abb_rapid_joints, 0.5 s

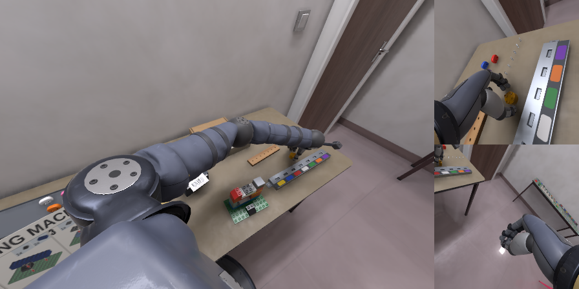R joints 93 97 -75 136 79 -74 41, 397 -361 265, 0 0 -100, 100 0 0, 0, tips 16 43 123, 24 52 125, 6 49 125, -10 42 60, -22 40 55. L joints 76 9 -95 46 47 -67 83, 732 131 27, -1 0 -100, -84 -54 1, 47, tips 15 -16 125, 23 -77 126, 6 -78 125, -10 -40 66, -21 -39 60. Torso joints 626. Base. Head 46 46. Camera 107 58 599, 49 50 -72, 72 -70 0
T_ROB_R: MoveAbsJ [92.7,97.1,-75.3,135.7,78.6,-73.5,40.8], vmax, fine, tool0;
T_ROB_R: g_MoveTo 0.0;
T_ROB_R: Set_thumb [16.0,42.8,123.4];
T_ROB_R: Set_index [24.2,51.6,125.1];
T_ROB_R: Set_middle [5.8,49.4,124.6];
T_ROB_R: Set_ring [-9.8,41.5,60.4];
T_ROB_R: Set_little [-21.7,40.2,54.6];
T_ROB_L: MoveAbsJ [75.7,9.0,-94.5,45.6,46.6,-66.8,83.1], vmax, fine, tool0;
T_ROB_L: g_MoveTo 46.8;
T_ROB_L: Set_thumb [14.8,-16.0,124.5];
T_ROB_L: Set_index [23.4,-77.4,125.7];
T_ROB_L: Set_middle [6.3,-78.0,125.3];
T_ROB_L: Set_ring [-9.7,-40.1,66.0];
T_ROB_L: Set_little [-21.2,-38.6,59.6];
Set_torso [626.1];
Set_base [0.0,0.0,0.0];
Set_head [45.9,45.8];

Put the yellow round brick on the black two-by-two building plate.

T_ROB_R: Set_thumb [15.7,44.6,123.2];
T_ROB_R: Set_index [23.7,49.8,124.5];
T_ROB_R: Set_middle [5.8,48.5,124.1];
T_ROB_R: Set_ring [-9.9,41.9,59.7];
T_ROB_R: Set_little [-21.5,40.2,54.6];
T_ROB_L: MoveAbsJ [74.8,8.4,-94.6,44.3,46.1,-65.7,83.3], vmax, fine, tool0;
T_ROB_L: g_MoveTo 40.0;
T_ROB_L: Set_thumb [14.8,-21.0,124.5];
T_ROB_L: Set_index [23.4,-72.4,125.7];
T_ROB_L: Set_middle [6.3,-74.0,125.3];
T_ROB_L: Set_ring [-9.8,-40.4,66.1];
T_ROB_L: Set_little [-21.6,-39.4,58.9];
Set_head [45.8,45.8];
